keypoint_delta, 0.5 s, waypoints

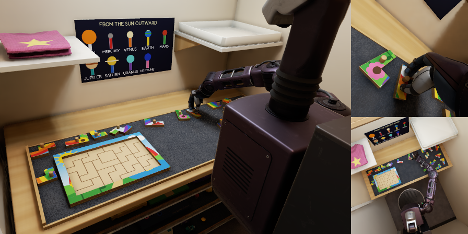R 124 536 1024, 0 100 0, -39 0 92, 27, tips 12 20 104, 20 59 106, 5 59 105, -8 34 55, -18 33 50. Base. Camera 572, 3 49 87, 100 -7 0

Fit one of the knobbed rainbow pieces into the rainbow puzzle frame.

R500503501501500496498500504t500500500i500501500m500500500r500500500l500500500
